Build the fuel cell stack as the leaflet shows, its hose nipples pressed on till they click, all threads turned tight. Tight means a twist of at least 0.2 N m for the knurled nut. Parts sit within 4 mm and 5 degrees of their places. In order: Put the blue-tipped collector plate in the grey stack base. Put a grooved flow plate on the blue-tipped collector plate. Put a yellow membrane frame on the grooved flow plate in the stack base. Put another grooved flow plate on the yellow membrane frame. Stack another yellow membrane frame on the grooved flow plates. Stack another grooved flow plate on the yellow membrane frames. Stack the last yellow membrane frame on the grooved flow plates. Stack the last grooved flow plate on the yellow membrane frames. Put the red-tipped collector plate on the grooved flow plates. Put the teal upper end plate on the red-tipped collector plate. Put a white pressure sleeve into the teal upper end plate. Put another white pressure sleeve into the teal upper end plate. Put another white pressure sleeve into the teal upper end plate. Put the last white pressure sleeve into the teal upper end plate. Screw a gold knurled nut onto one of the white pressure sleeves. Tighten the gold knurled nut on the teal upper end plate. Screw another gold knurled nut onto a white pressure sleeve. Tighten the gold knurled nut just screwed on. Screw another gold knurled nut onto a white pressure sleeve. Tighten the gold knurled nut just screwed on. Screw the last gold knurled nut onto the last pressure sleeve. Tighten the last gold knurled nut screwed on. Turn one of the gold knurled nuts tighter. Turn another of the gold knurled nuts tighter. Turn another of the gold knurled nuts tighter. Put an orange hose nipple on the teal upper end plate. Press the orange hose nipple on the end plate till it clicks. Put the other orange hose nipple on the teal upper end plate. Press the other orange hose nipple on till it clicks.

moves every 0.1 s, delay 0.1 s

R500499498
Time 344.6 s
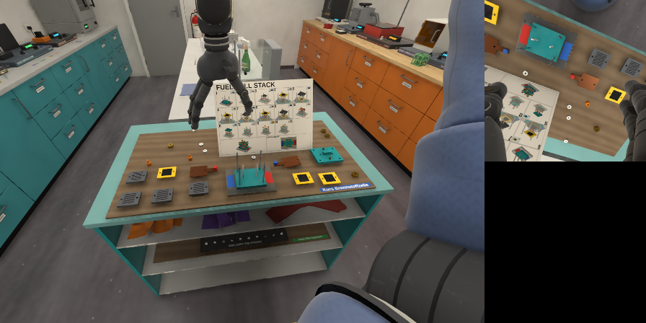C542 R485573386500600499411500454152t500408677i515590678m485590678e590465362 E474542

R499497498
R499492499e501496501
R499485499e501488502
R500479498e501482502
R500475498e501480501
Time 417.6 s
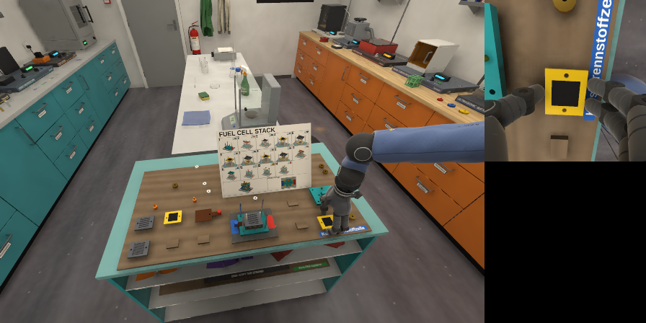C542 R586677361500600499516499401055t500461676i515538678m485538678e671542320 E496542

Rt500503499i500498499m500498499
Rt500507499i500495499m500495499
Rt500512498i500494499m500493499
Ri500493499m500493499
Ri500492499m500492499
Ri500491498
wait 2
R499494499
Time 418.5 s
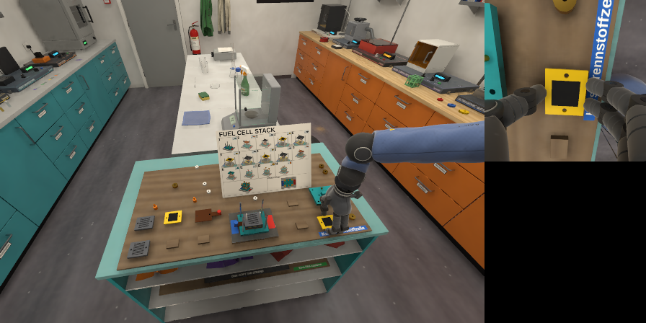C542 R586677361500600499516499401051t500463676i515536678m485537678e671542320 E496542

R498489499
R492483500
R483479502
R472476504
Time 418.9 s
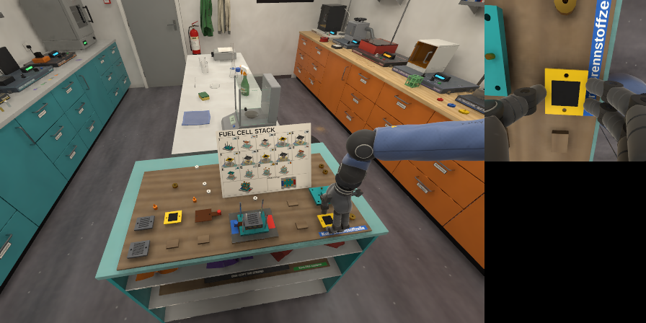C542 R584673361500600499516499401051t500463677i515536678m485537678e671541320 E496542

R463474507
R458473508e473484530
R455473508e472483530
R454474507e469484530
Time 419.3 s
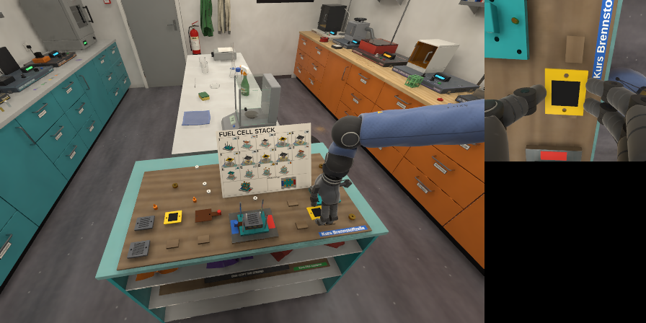C542 R571663364501600499516499401051t500463677i515536678m485537678e662535330 E496542

R454474507e469485528
R454473508e467484527
R454474507e465485526
R452475505e465486525
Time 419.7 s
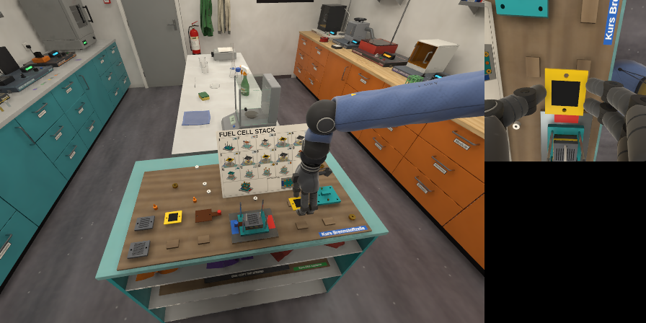C542 R552653367501600499516499401051t500463677i515536678m485537678e648527343 E496542

R451477501501500501500e462484523
R451482495e457472521
R451486488e456474520
R454492481500500500500e460487519
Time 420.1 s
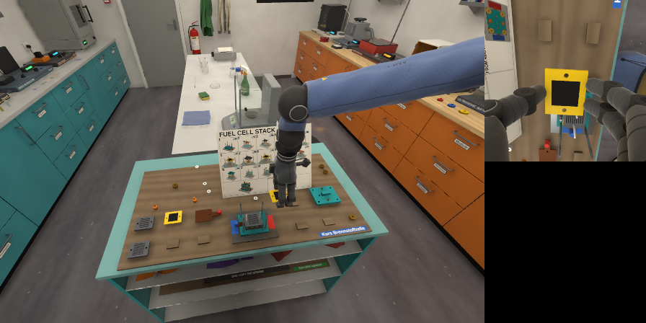C542 R532644367501600500516500401051t500463677i515536678m485537678e630518353 E496542

R458497477e464499518
R466502479e471503515
R474504484
R484507490
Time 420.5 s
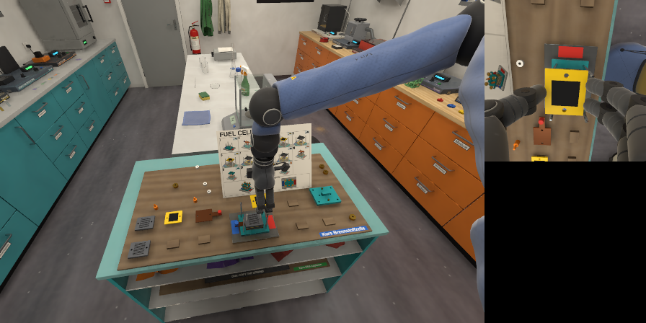C542 R515642359501600500516500401051t500463677i515536678m485537678e613514361 E496542

R492507495
hold
R499500498
hold
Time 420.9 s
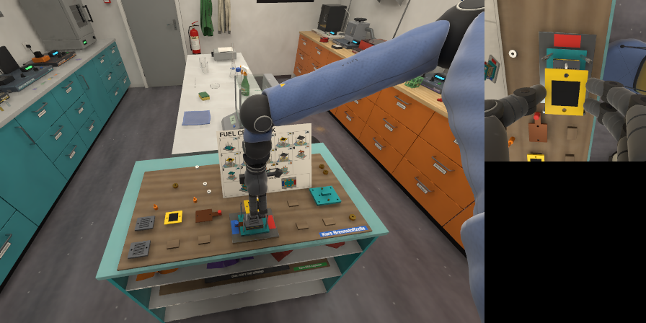C542 R511645356501600500516500401051t500463677i515536678m485537678e608516363 E496542

R499499499
R499500499
R499504499
R499509499500500501500
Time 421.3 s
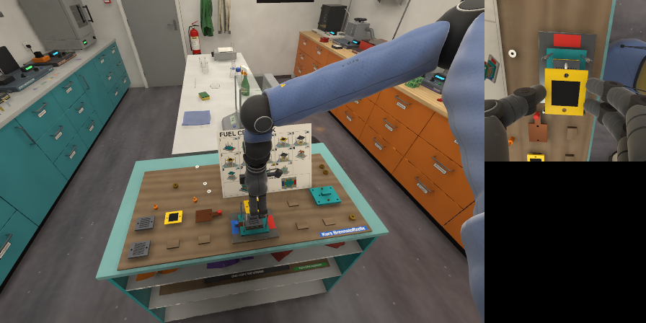C542 R511646356501600500516500401051t500463677i515536678m485537678e608516363 E496542

R499514499
R500516499
R499515499
R499513499
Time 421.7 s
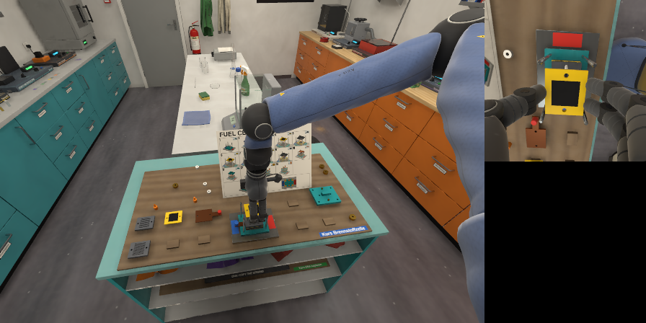C542 R511652356500600499516499401051t500463677i515536678m485537678e609521364 E496542

R499510499501500500500e501505501
R499506499e502503500
R499505498
R499507498
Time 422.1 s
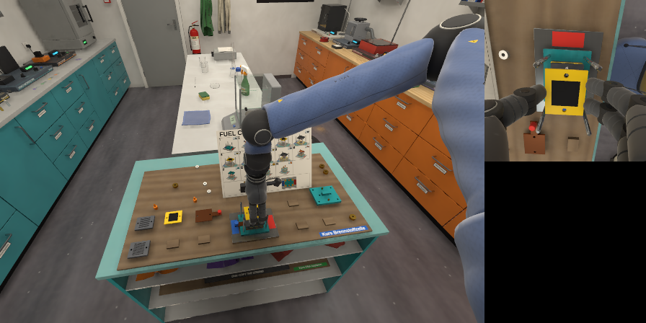C542 R511656356500600500516500401051t500463677i515536678m485537678e608523365 E496542

R499511499
R499514500
R499515499
R499514498
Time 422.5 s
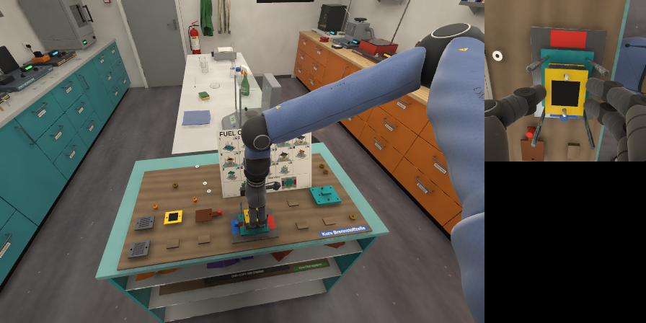C542 R511661356500600500516500401051t500463677i515536678m485537678e607527366 E496542

R499512499
R500508499
R500504499
R499500499
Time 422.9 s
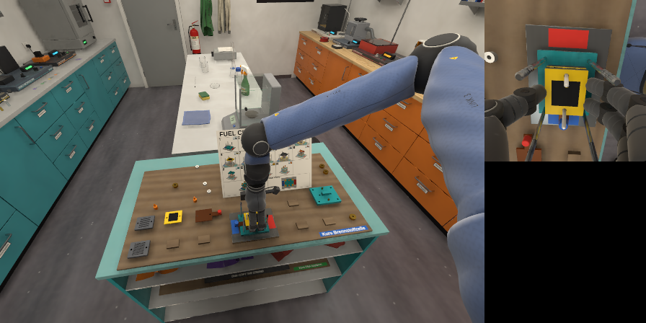C542 R511666356500600500516500401051t500463677i515536678m485537678e606532367 E496542

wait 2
Rt500508498i500495499m500494499
Rt500503500i500498500m500498500
Rt500499500i500501500m500501500
Rt500498500i500502500m500502500
Rt500497500i500503500m500503500
Rt500496500i500504500m500504500
Rt500493500i500506500m500506500
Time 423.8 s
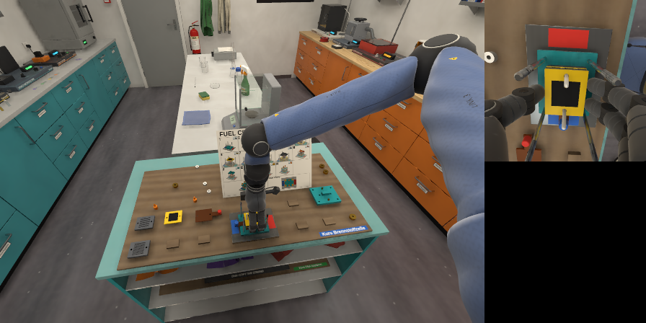C542 R511666356500600500516500401056t500460677i515539678m485539678e606532367 E496542

Rt500495500
hold
hold
R499498499
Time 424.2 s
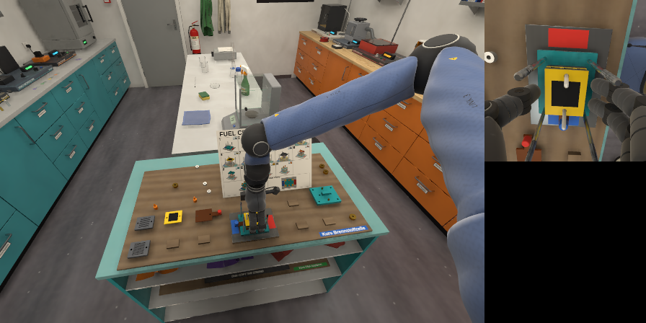C542 R511666356500600500516500401067t500455677i515544678m485544678e606532367 E496542

R499492499
R499485499e505489497
R499475499e506481495
R499467498e506477494
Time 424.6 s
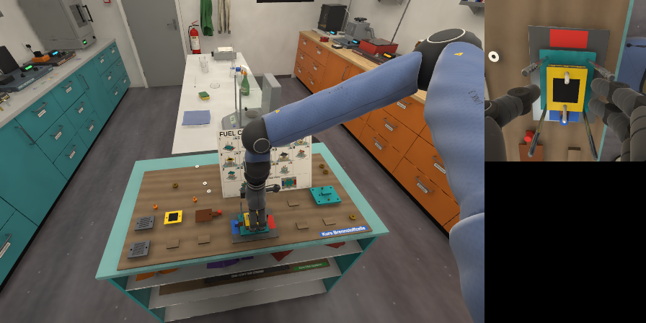C542 R511662356500600500516500401067t500455677i515544678m485544678e607530366 E496542

R496456498e505470492
R490451496
R475456493
R461466490
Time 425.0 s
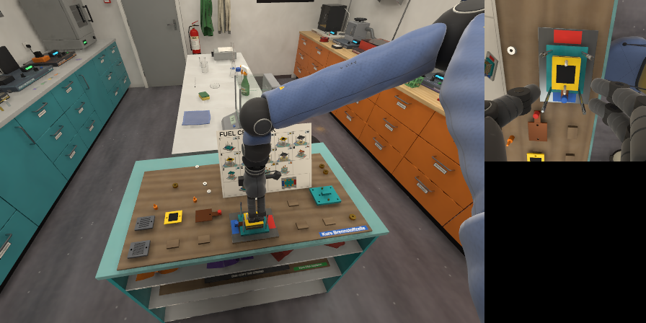C542 R508644356499600501516501401067t500455677i515544678m485544678e607517364 E496542

R450482488e454488512
R446494486e447496514
R444502486499499500500e445503514
R445506486e445507512
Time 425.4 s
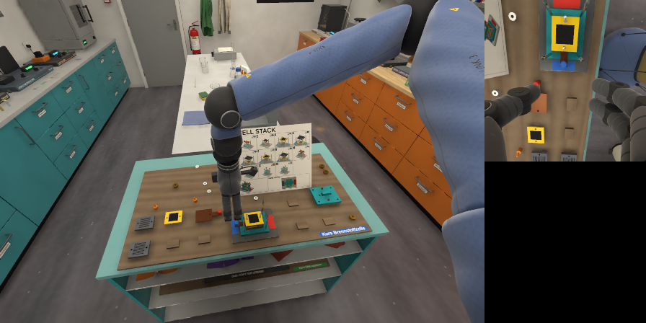C542 R488638350500600500516500401067t500455677i515544678m485544678e589511368 E496542

R446510486
R447513485
R448516486
R448518486
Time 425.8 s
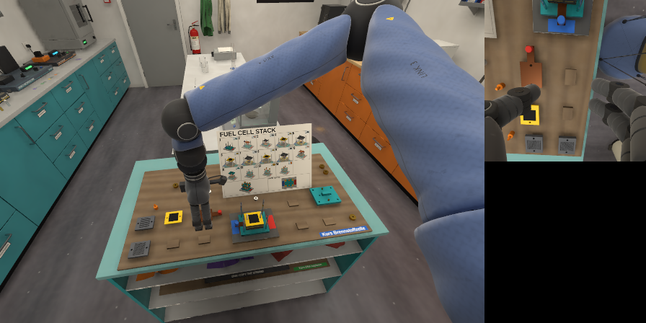C542 R466643344501600499517499401067t500455677i515544678m485544678e564515372 E496542

R448518486e449517502
R448518486e448516499
R448517487e449518497
R448518486e450520495
